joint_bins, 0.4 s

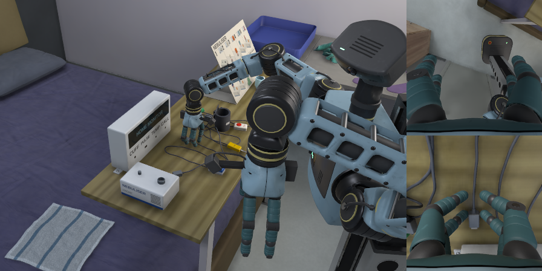R joints 100 65 -124 83 99 -66 -53, 480 -430 15, -2 1 -100, 38 92 0, 16, tips 19 -17 131, 19 16 131, -19 18 131, -19 -18 131. L joints 16 139 11 101 -36 104 -74, 322 348 437, 0 0 -100, 0 -100 0, 112, tips 19 66 131, 19 -66 131, -19 -66 131, -19 66 131. Torso joints 683. Base. Camera 404 812 932, 2 -81 -58, -100 -6 4

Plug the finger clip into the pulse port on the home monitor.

128 128 128 128 128 128 128 1 128 133 128 128 123 128 128 128 128 128 127 128 128 128 128 128 128 128 128 255 128 128 128 128 128 128 128 128 128 128 128 128 128 128 128 128
